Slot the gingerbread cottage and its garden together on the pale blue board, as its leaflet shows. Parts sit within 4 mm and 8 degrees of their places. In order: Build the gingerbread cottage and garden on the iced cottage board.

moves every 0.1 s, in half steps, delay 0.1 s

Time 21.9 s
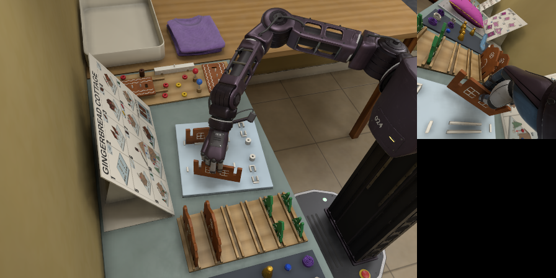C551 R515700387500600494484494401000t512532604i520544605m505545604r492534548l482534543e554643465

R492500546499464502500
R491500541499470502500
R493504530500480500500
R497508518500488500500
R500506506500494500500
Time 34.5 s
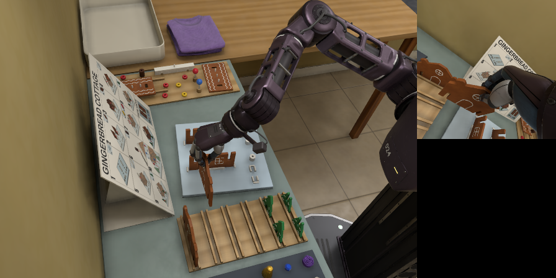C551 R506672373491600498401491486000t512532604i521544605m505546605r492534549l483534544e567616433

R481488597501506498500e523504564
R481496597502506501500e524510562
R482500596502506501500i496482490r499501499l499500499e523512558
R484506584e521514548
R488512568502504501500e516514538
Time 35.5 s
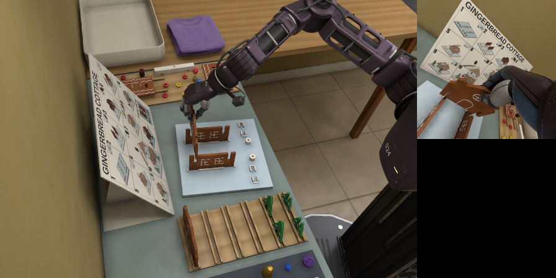C551 R498674408491600500401491492000t512533604i520545605m505546604r491536547l481535542e575621455

R503498497
hold
R501506496
R504522495504500501500
R503536497506500502500i496482491m499482489
R503544497
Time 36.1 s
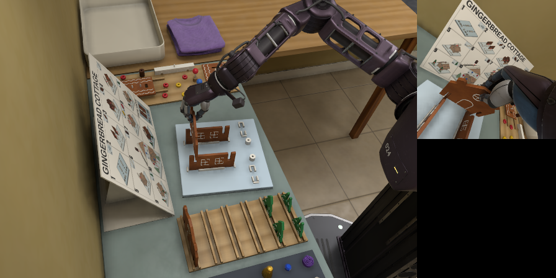C551 R499676408491600501401491492000t512533604i520545605m505546604r491536547l481535542e574622455

R503540497
R503528499
R503520499
R503520499e498506499
R503528497e498508499
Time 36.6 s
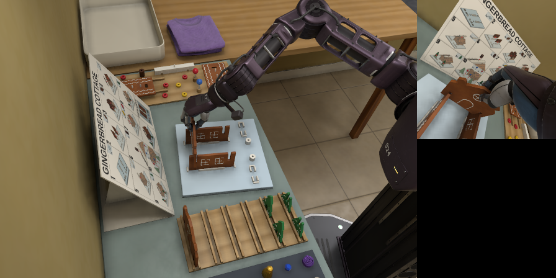C551 R499685408490600502401491492000t512533604i520545605m504546604r491536547l481535542e573626455

R503534497e494516498
R503532499e496518500
R503524499e494514498
R503512499
hold
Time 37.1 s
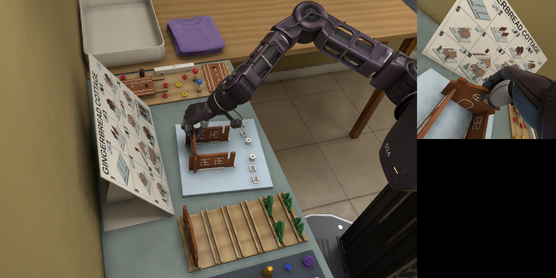C551 R499693408491600502401491492000t512533604i520545605m504546604r491536547l481535542e571630454

hold
R503500499t505527486i497486493m500486492
Rt501510497i499495498m500495498
Rt500499500i500501500m500501500
Rt500497500i500503500m500503500
Rt500496500i500505500m500505500
Rt501489500i501513500m500512500r500500503l501499503
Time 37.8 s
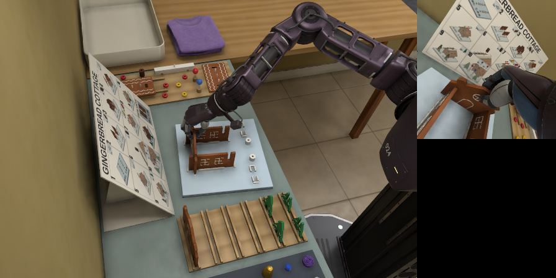C551 R499694408490600502401491492006t512530604i520548605m504549605r491536547l481535542e571630455

Ri500511500m501510500r500499503
Rt500494500i500506500m501506500r500498505l501499505
Rt500498500m501501500r500499503l500499503
hold
R501494496r500500502l500500501
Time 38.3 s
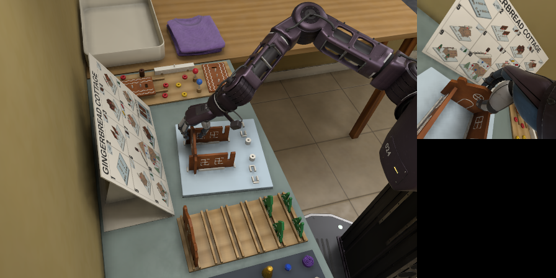C551 R499694408490600502401491492026t512520604i520559605m505559605r491534552l482533547e571630455

R502476494l501500501
R502458488r500500502l501500501
R501452456500498500500r500500502l500500501
R500458419500496500500l500500502e480474450
R501468394500494500500e473476430
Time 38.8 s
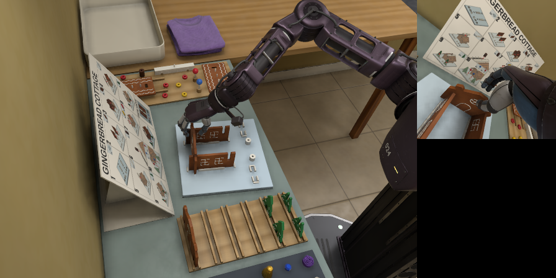C551 R499687404490600502401491492026t512520604i520558605m505559605r491534554l482533549e571627453

R501480387498494499500
R502488386498494499500
R500492385498494499500
R501494383498494499500e478506411
R503498384498494499500e483504406
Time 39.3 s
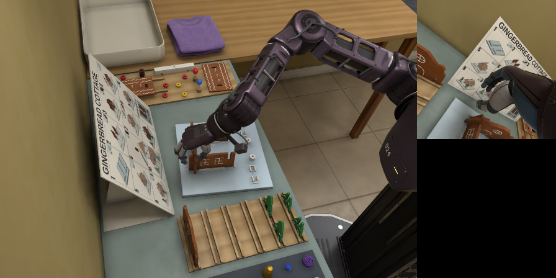C551 R498682376491600501401491487026t512520604i520558605m505559605r491534555l482533550e564624433

R502502386497492501500e487512408
R501506387497492501500e492518405
R501510398e496530413
R503514416499496502500e496544430
R501520445e497544456
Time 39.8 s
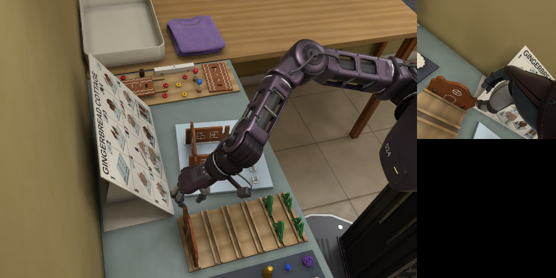C551 R498684347492600499402492481026t512520604i520558605m505559605r491534555l482533550e561628408

R500522470e498540478
R502514488
hold
hold
hold
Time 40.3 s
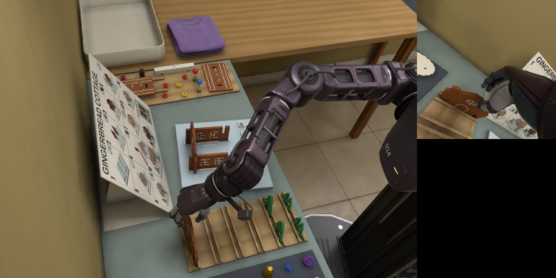C551 R498688339492600498402491480026t512520604i520558605m505559605r491534555l482533550e560636402

R499512502498498499500e497518508
R499526502e495532507
R501532503498500499500e495538507
R503528499e499528504
R503520499e498522499
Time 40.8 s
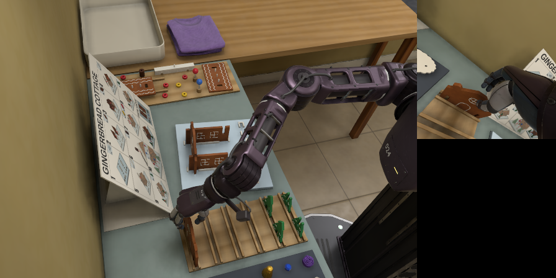C551 R498692339492600497402492479026t512520604i520558605m505559605r491534555l482533550e560641403

R503512499e499520502
hold
R502502501
hold
hold
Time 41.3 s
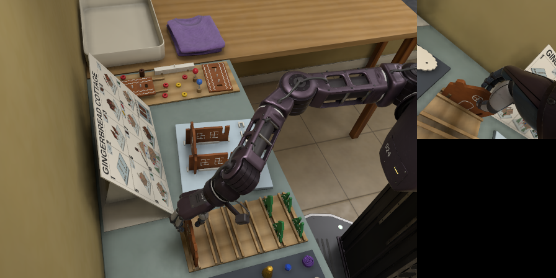C551 R498695339492600497402492480026t512520604i520558605m505559605r491534555l482533550e560645404

hold
Rt500504500i500494500m500496500
hold
Rt500504500i500494499m500496500
Rt500504500i500494499m500496500
Ri500495500m500496500
Rt500503500m500496500
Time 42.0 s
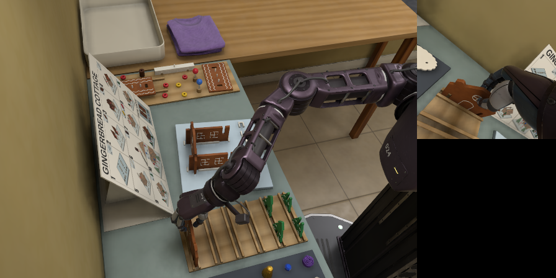C551 R498695339492600497402492480015t513525604i520551605m505554605r491534555l482533550e560645404

Rt500504500i500496500m500496500
Rt500504500i500495500m500496500
Rt500504500i500495500m500496500
Rt500499500i500499500m500496500
Rm500495500
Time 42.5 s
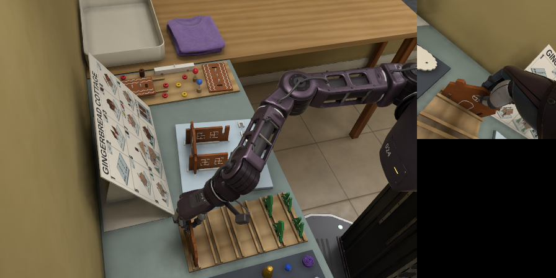C551 R498695339492600497402492480005t513529605i521545606m505547605r491534555l482533550e560645404

Rt500502500i499499500m500497500
Rt502517494i498491497m499495497r500500499l500500499
Rt504531486i496485493m499489493r500500497l501500498
Rt505538478i494481490m499484489
R503494499l501500498
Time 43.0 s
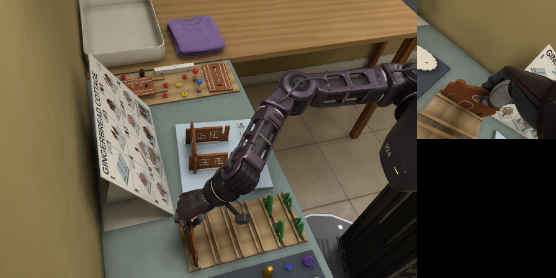C551 R498695339492600497402492480002t513530604i520543606m506545605r491534554l482533549e560645404

R503476499i494480489m497483489r500500498l501500498
R503454503t506536479i494481490r500500498
R510432525500502500500r500500498l500500498
R520420550500504500500
R528428574500504500500i494480489r500500498l500500498
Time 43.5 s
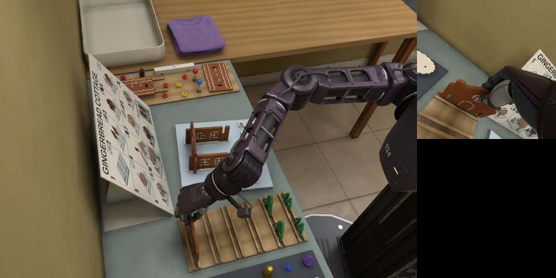C551 R499687341492600497402491480000t512531604i520543606m506545605r492534551l483533546e559641407

R532442591501506498500
R536456599501506498500e514466601
R539464602503506499500r500501498l500501499e525454601
R540474604503506499500e533454600
R540480606501506498500e540468600
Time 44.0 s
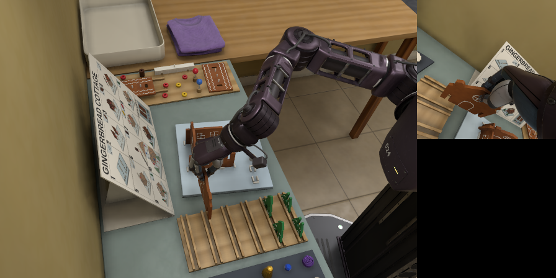C551 R507673364491600498402491485000t512531604i521543605m506545605r492534549l482533544e562630431

R541486609501506498500e545484602
R540492611501506498500e549494597
R539496608501506498500t507536479r500501499l500501499
R538500604501506498500
R537506595
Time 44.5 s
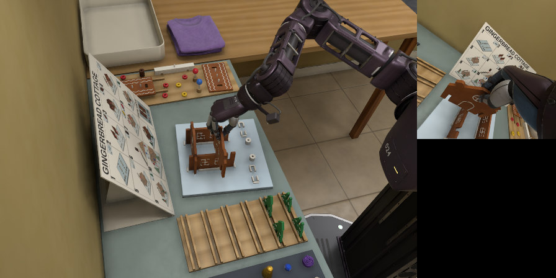C551 R516670393491600498401491490000t512531604i521543605m506545605r492535547l482534543e574626457

R532512580503504499500
R521518553
R511520528
R505514508
hold
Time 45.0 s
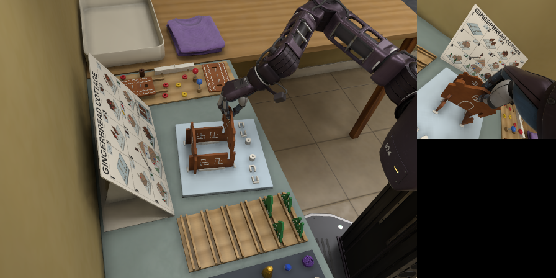C551 R523674411492600499401492493000t512531604i521543605m506545605r492535547l482535543e585631472

hold
hold
R500512500497504501500
R502528501495506502500
R502542501e504516508
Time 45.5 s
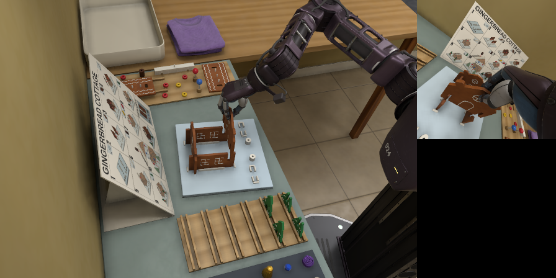C551 R523675411492600499401492494000t512531604i521543605m506545605r492535547l482535543e585631472

R502546501
R501536498
R501524496
R503520497
R503524499
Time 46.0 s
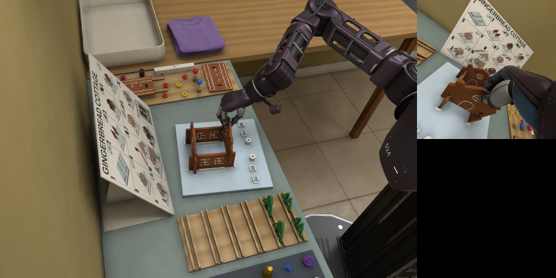C551 R523685412491600497401491496000t512531604i521543605m506545605r492535547l482535543e585636472

R503530499
R501534498
R501530498
R503520499
hold
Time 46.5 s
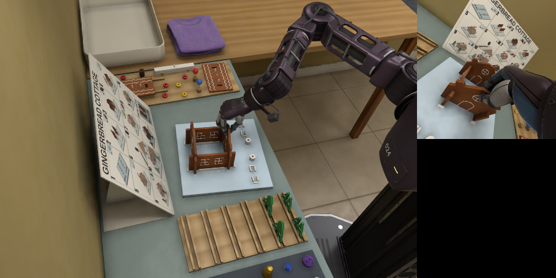C551 R523693412491600497401491495000t512531604i521543605m506545605r492535547l482535543e584640472

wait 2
R501500498t505528486i495484492m498487492
Rt502510497i498495498m499495498
Rt500499500i500501500m500501500
Rt500497500i501503500m500503500
Rt500496499i501506500m500505499
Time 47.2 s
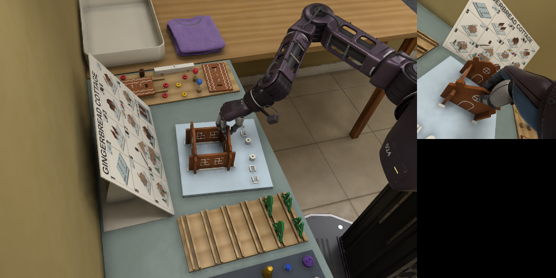C551 R523694412491600497401491495003t512529605i520544606m506546605r492535547l482535543e584641472

Rt500488499i501513499m500513499r500500503l500499503
Rt500490500i500513499m499511500r500499503
Rt500495501i499508500r500499506l501498505
Rr500500504l500500503
Rr500500503l500500502
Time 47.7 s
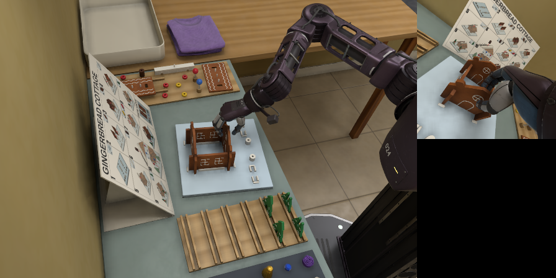C551 R523694412491600497401491496028t512519604i521559605m505559605r492534552l482533547e584641472

R501496498t500501500r500500502l500500501
R501482503l500500501
R501470513500502500500
R500480547r500500501l500500501e531488524
R497498582501502498500r500499501l501499501
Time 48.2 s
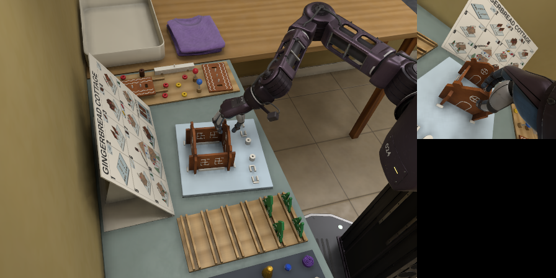C551 R523690414491600497401491496027t512520605i520559605m505559605r492534554l482533549e587639475

R495510605501502496500
R496516609501504496500
R496516609501504496500
R495516607501504496500
R495516607501504496500
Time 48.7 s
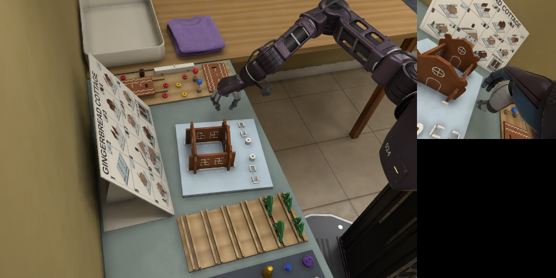C551 R522693439494600498400494498027t512520605i520559605m505559605r492534555l482532550e599641483

R495518605501504496500e537502516
R495520607503506497500
R495520607
R497522606501504496500
R495524605501504496500
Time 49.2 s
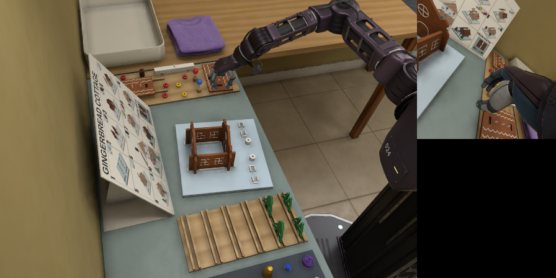C551 R520698467497600499400497502027t512520605i520559605m505559605r492534555l482532550e608643487

R493528604503504497500
R495530600503504499500
R496532586503504499500
R498534570
R499534542503502499500
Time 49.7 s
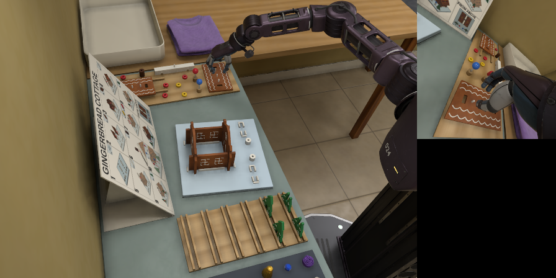C551 R519706494500600500400500506027t512520605i520559605m505559605r492534555l482532550e607647487

R499530519
R500516504
R500504500
hold
hold
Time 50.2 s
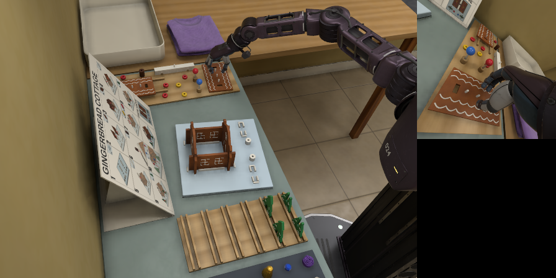C551 R518712500500600500400500506027t512520605i520559605m505559605r492534555l482532550e604650485

hold
hold
hold
R501498496
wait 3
Rt500497501i499504501m500496499
Rt500488502i497514502m499487489
Rt500478500i495524500m499480475
Rt501475498i495524497m500484467
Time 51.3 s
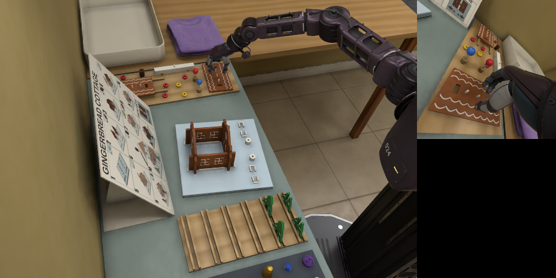C551 R518712500500600501400500506035t512512606i518569607m504549597r492534555l482532550e604650485

Rt500482497i495515496m501491473
Rt500490498
hold
Ri500501500m500501496
hold
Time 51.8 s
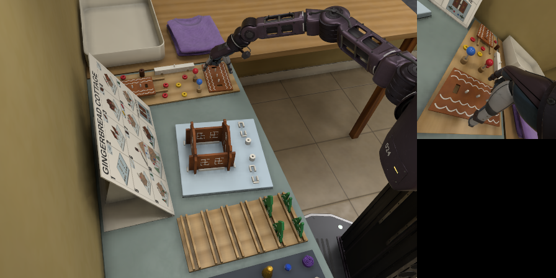C551 R518712500500600501400500506061t512489603i513589604m505536564r492534555l482532550e604650485

hold
Rt500502501i500498501
R501502498t501509500i500491500
R501508498t501514495i500489496
R501512498t500512494i500488491e492500497
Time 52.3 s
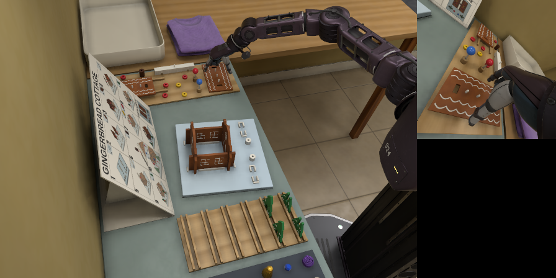C551 R518713500500600500400500506050t514496603i513579604m505537562r492534555l482532550e603650485

R501514498i500489488
R501512498499500502500t499499492i500489491
R501514498i501490496
R503514499t501495490i501491499
R501514496t500504489i502489500
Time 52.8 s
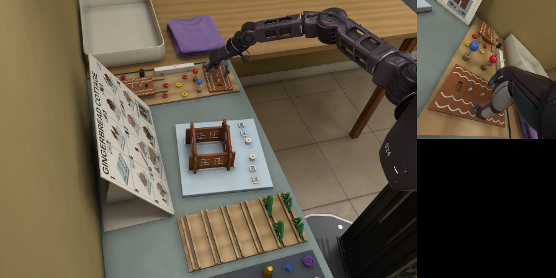C551 R518717500500600500400500506029t513508599i513563592m505537562r492534555l482532550e602651485

R501512496t501509494i501495500
R501510496t501509496i501495500
R501504498t501511498
Rt501510499i500498500
Rt500504499i500497499
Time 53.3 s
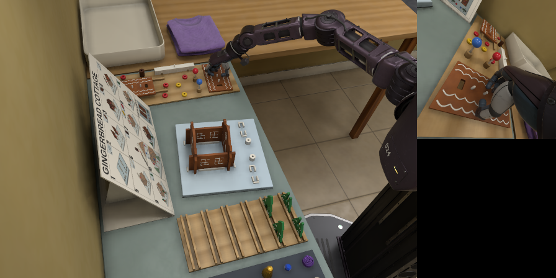C551 R518720500500600500400500506013t514520591i515554592m505537562r492534555l482532550e602652484

Rt500504498i501491496m500500498r500500499l500501499
Rt500501500i499500500m500499500r499500500l500501500
Rt500502499i500499499
R503498497499498497500t500500501i499505502m500500501r500500501l500500501
hold
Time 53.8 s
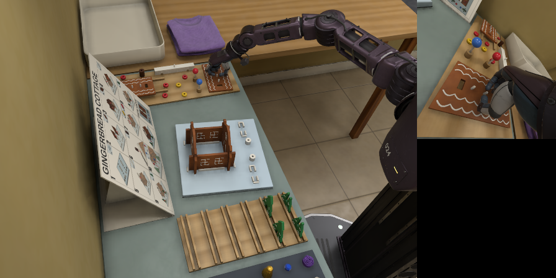C551 R518720500500600500400500506006t514525590i515551590m505536562r491534555l482533550e602652484

hold
R503500499
hold
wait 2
Rt500505500i500495500
R501500498
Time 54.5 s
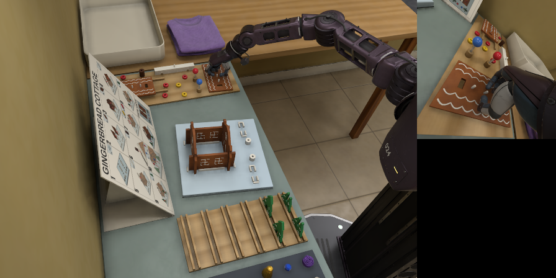C551 R518720500501600499400501505008t514525591i515554592m505537562r492534556l482533550e601652484

Ri500495500
Rt500502500i500495500
Rt500502500i500495500
Rt500502500i501495500
Rt500503500i500498500
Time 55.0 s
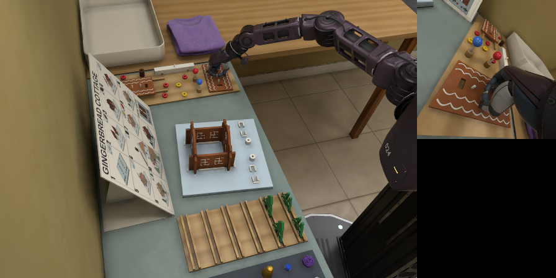C551 R518720500501600499400501505000t514530591i515547592m505536562r492534556l482533550e601653484

Rt500501499i500498499
Rt501503497i501496497m500500498r500500498l500500498
Rt501503497m500500497
R501500496t501504498i501496498r500500497l501500498
Rm500500497l501500498
Rr500500498
R501496498m500500497r500500498l500500498
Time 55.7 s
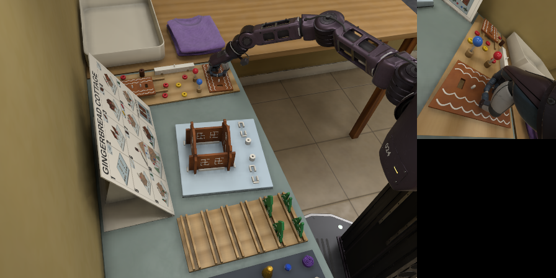C551 R518720500501600499400501505000t515531590i516545591m505537558r492533553l483533547e601653484

R501484498
R501466496502498501500m500500498r500500498l500500498
R502442488506490502500
R501422479508482501500
R501408462511476500500
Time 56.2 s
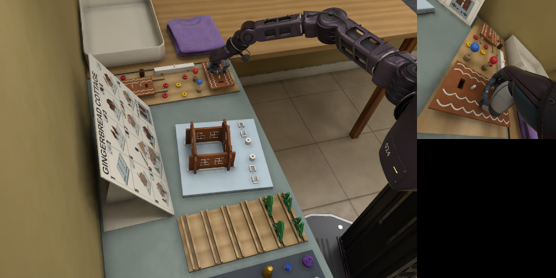C551 R518712499500600502400500501000t515531590i516545591m505537555r492533550l482533545e604648486

R500406442513470500500m500501499r500501499l500501499
R501412423515466499500
R500422413516464497500e503468499
R499436406516464497500
R498446401517464495500r499501499
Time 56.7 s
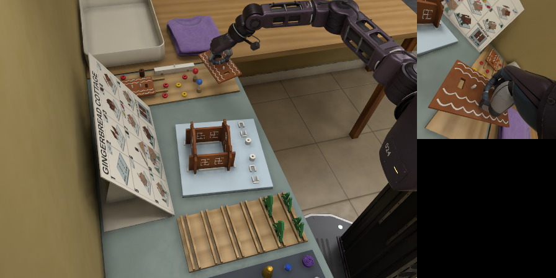C551 R518692485498599513403502476000t515531590i516545591m505538554r492534549l482534544e607642487

R499456399517464494500
R499464399517464494500
R499470399517464494500
R499476399518464492500e458474474
R499480399519466490500e452472467
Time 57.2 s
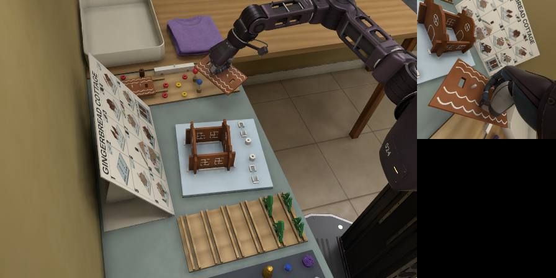C551 R517681460496596528416512447000t515531590i516545591m505538554r491535548l482534544e600637483

R497482399517466489500e447470459
R498486397518466487500
R500488397518466487500
R500492396518468487500
R498496395518468487500e442474432
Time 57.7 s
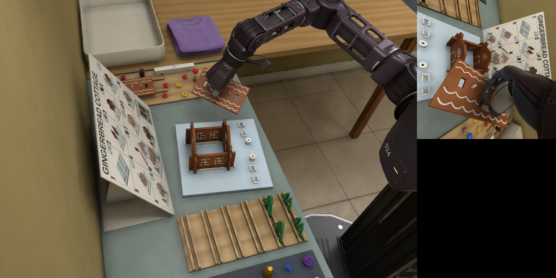C551 R516677435494590543438530428000t515531590i516545591m505538554r491535548l482534544e586629472

R499500389518468485500e440462414
R497504386519470484500e443458400
R496508383519470484500e447464389
R496516383519470484500e453476380
R496528390516474485500e457496380
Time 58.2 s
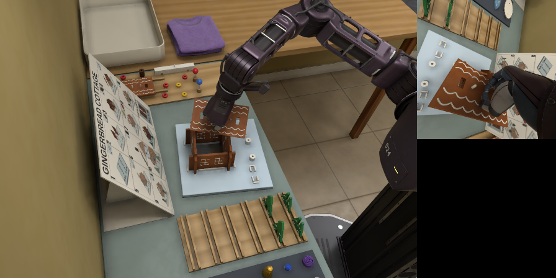C551 R515678406493583555465550421000t515531590i516545591m505538554r491535548l482534544e570621448

R495542404514478486500e464514389
R494554453510484489500e479520430
R496558500507490494500e487524476
R497546525
R500530523500498500500
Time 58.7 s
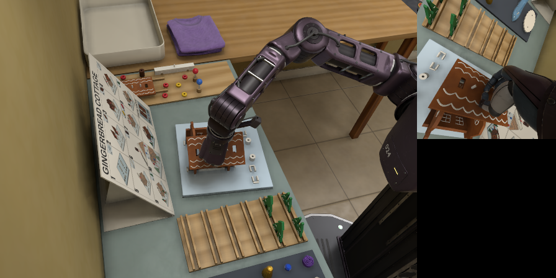C551 R513689390492577564486562423000t515531590i516545591m505538554r491535548l482534544e563623426

R500514513
hold
hold
hold
hold
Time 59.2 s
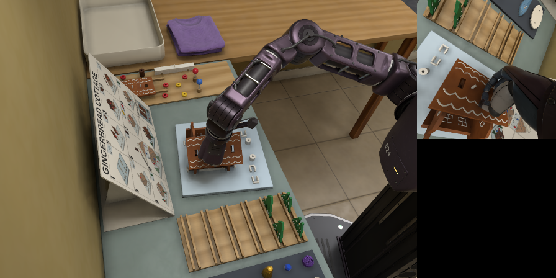C551 R513693393491577563486562423000t515531590i516545591m505538554r491535548l482534544e562626428

hold
R503498499499498504500
R503498499498498506500
R502500501497496508500
R501502503497494509500
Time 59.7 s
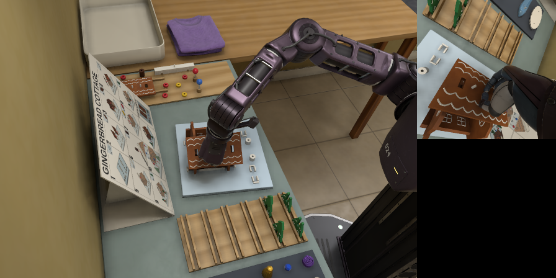C551 R513693393489577563486561422000t515531590i516545591m505538554r491535548l482534544e563625429

R503500503495494509500
R504498501495496507500
R503498499
hold
hold
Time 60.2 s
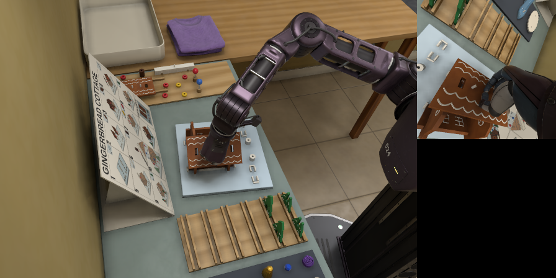C551 R513694394482578559485558420000t515531590i516545591m505538554r491535548l482534544e564624433

R501500498501500503500
R502504501500500504500
R501506503
R500506504
R500506504
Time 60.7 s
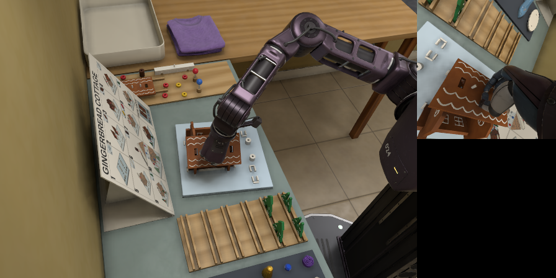C551 R512695394481578560484557420000t515531590i516545591m505538554r491535548l482534544e564625433

R500506504
R502506505
R502508505
R501506503
R502502501
